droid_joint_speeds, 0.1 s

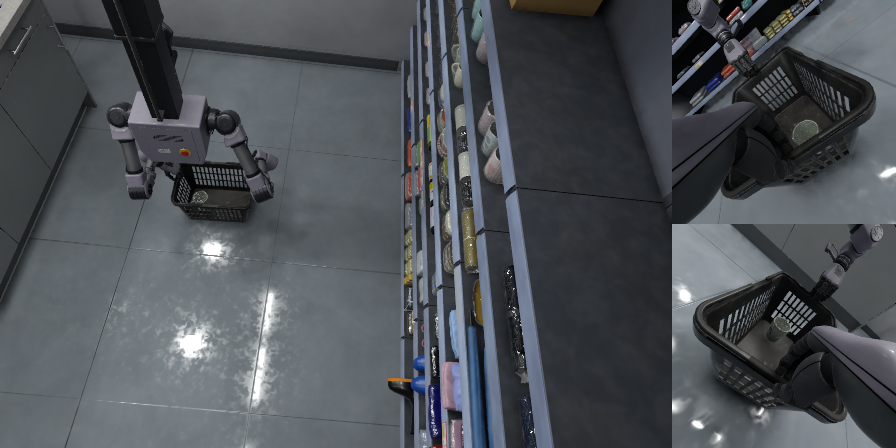R joints -40 26 115 59 -70 -92, 132 -271 240, 0 0 -100, -1 100 0, 10, tips 15 36 124, 22 61 125, 5 61 126, -12 58 121, -30 56 109. L joints -38 -6 118 33 -84 -98, 133 146 241, 0 0 -100, 0 100 0, 9, tips 15 -35 124, 21 -58 125, 5 -60 125, -12 -57 122, -30 -55 109. Torso joints 22. Base. Camera -1319 -597 2431, 49 -6 -87, 2 -100 8

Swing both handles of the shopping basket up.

[0.01, 0.00, 0.04, -0.01, -0.03, 0.05, 1.00, 0.000, 0.000, 0.000, 0.000, 0.000, 0.000, 0.000, 0.000, 0.000, 0.000, 0.000, 0.000, 0.000, 0.000, 0.000, -0.01, 0.01, 0.06, 0.00, -0.04, 0.03, 1.00, 0.000, 0.000, 0.000, 0.000, 0.000, 0.000, 0.000, 0.000, 0.000, 0.000, 0.000, 0.000, 0.002, 0.010, 0.000, 0.000, 0.000, 0.000, 0.00]
